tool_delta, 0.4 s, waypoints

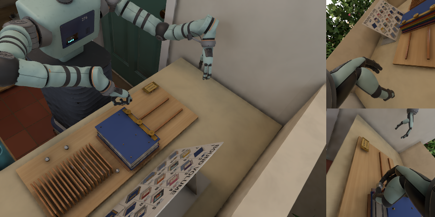R -98 784 622, 3 100 -9, 99 -1 17, 4, tips 15 27 90, 15 51 91, 5 37 58. L 255 690 774, 0 100 0, -19 0 98, 60, tips 13 -3 104, 18 -76 105, 4 -76 105. Base. Camera 858, 8 78 62, 99 -10 0

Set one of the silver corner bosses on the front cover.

R470492474505498574496t501503499i500497499m500500497 L500500500500500500499t500499500i500500500m500500500 B500500500
